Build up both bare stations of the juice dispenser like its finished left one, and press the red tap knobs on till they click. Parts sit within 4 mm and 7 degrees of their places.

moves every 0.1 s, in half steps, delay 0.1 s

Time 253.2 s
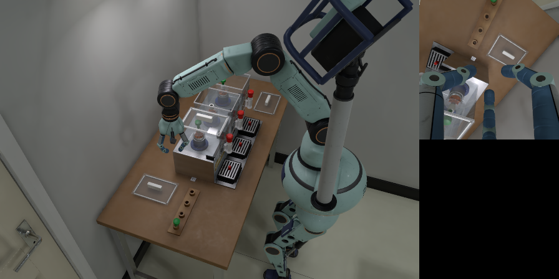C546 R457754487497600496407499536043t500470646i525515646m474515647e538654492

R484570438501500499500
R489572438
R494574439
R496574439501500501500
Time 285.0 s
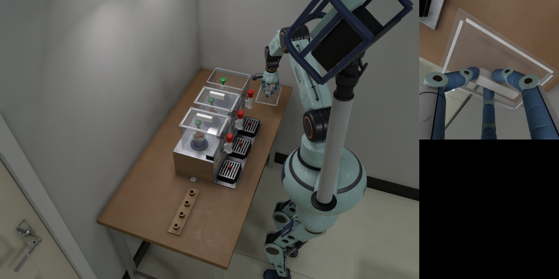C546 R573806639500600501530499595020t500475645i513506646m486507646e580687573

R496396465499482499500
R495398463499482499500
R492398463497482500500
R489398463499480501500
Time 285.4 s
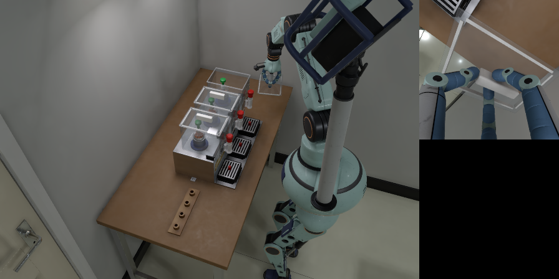C546 R572784631500600501517499599020t500475645i513506646m486507646e580668562

R488398465500478500500i484494491m516493491
R488398465499478499500
R485400462497476500500
R481404463499474501500
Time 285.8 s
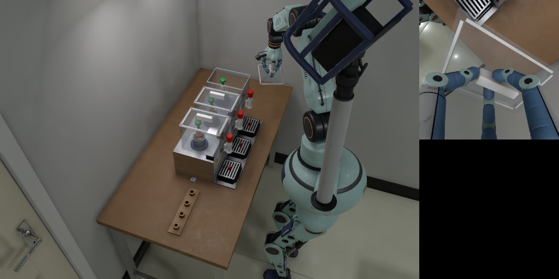C546 R570764624500600501503499600020t500476645i513507646m486507646e580655548

R476410462500472500500
R471430459499468499500
R465452459499464499500
R459472464499464501500
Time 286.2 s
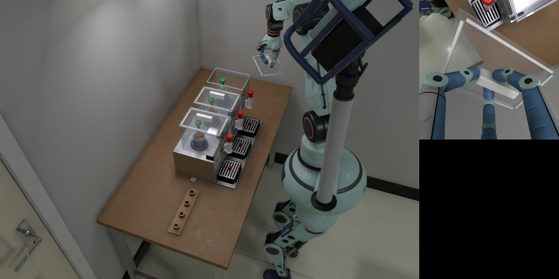C546 R564742614500600501479499598020t500476645i513507646m486508646e581646535

R459484467499464501500
R455490471500462500500
R451492475500462500500
R448496478500464500500
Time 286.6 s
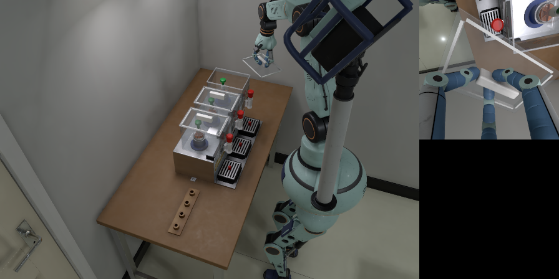C546 R555738606499600501452499588020t500476645i513507646m486508646e579643529

R445498484499464501500
R439500489499464501500
R438502494500462500500
R435504497501462501500t500509497i483495492m517493491
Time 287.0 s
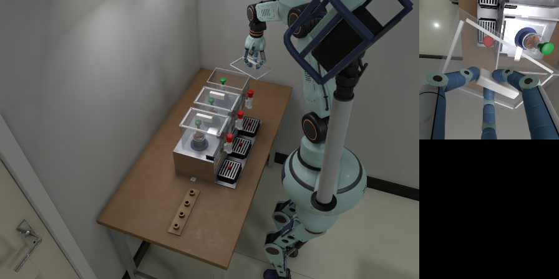C546 R545737603499600500432499573020t500476645i513507646m486508646e575644528

R431508501500464503500
R432516505499466501500
R436522509500470500500
R452526508501478501500
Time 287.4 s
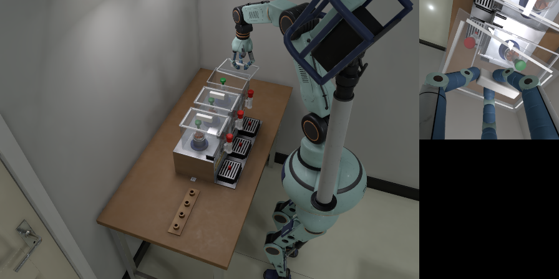C546 R528739603499600500413499548020t500476645i513508646m486508646e568648531

R470524504501486501500
R486514503501492501500
hold
hold
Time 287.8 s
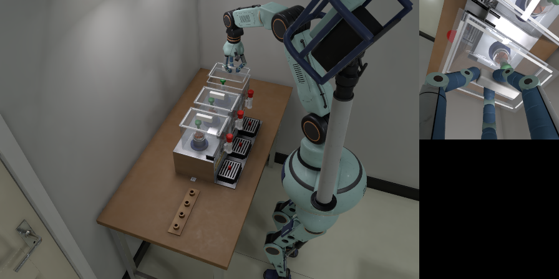C546 R520744604499600500407499537020t500476645i513508646m486508646e564651535

hold
R501502499
R500508500500500503500
R500510500
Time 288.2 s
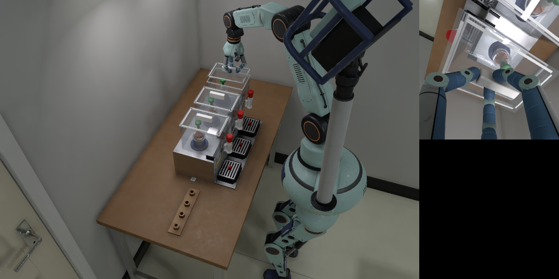C546 R520745604498600500407498537020t500476645i513508646m486508646e564651535

R500510500500500503500
R500510500
R500510500500502503500
R500510500i482494490m518494490
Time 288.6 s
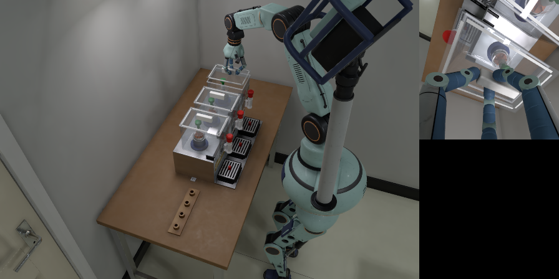C546 R520747604496600500407497537020t500476645i513508646m486508646e564651535

R501510499499500501500
R501510499
R500510500
R500510500
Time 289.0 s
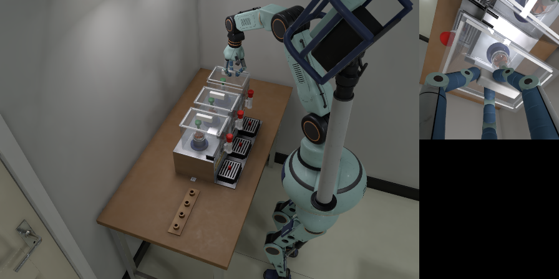C546 R520750604495600499407496538020t500476645i513508646m486509646e564652536

R500510500
R500510500
R500510500
R500510500
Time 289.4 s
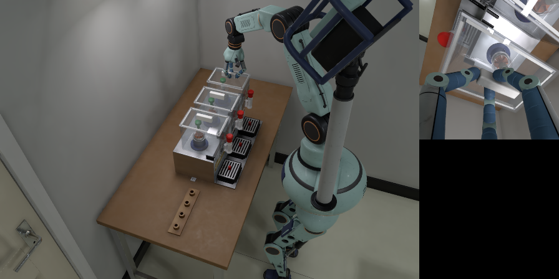C546 R520752604495600500407496538020t500476645i513508646m486509646e563652537

R500510500
hold
Ri483495491m517493491
R500500500
hold
Rt500507497i482494490
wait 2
R500500500
Rt500504499i491497496m509497496
Rt500501500i499500500m501500500
Rt500498500i502501500m498501500
Rt500496500i503502500m497502500
R500502500t500488500i514508499m487507499
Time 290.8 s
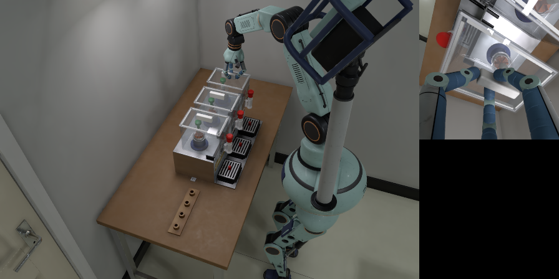C546 R520753604495600500407496538022t500476645i514508647m485509646e563653537

Rt500489501i517510499m485508500
Rt500495501i512507500m489506500
Rt500501501m496502501
R501486499i501500500
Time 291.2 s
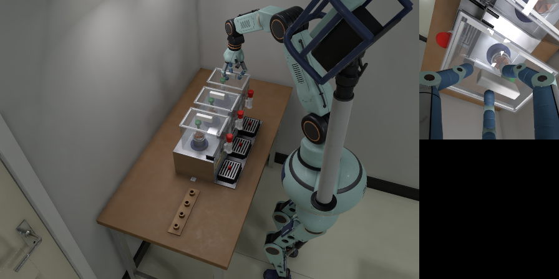C546 R520753604495600500407496538051t500465646i528517646m472516646e563653537

R501462499i500499500
R507440490t500487500i511506500m489507500
R513428479t500485500i513507501m487508500
R527434459
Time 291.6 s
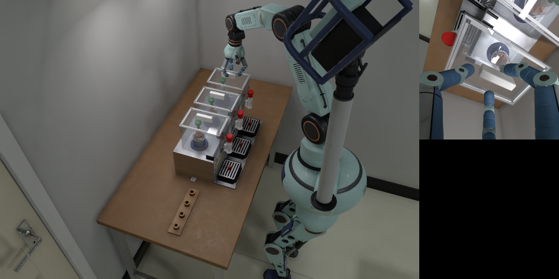C546 R521746603495600500407496538054t500465647i530517646m470517647e565650534

R542450437m494503500
R553466420
R559480412
R560492407
